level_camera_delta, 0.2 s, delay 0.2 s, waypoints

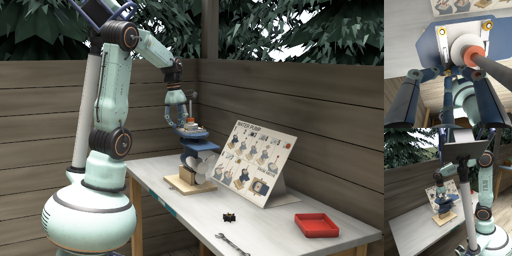R -59 318 1679, 12 99 -5, -20 -2 -98, 18, tips 0 -17 147, 13 9 146, -15 9 146. Base. Camera 1313, 0 20 98, 100 0 0

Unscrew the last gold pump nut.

R500501500500500500482t500507499i495496499m506496500 B500500500
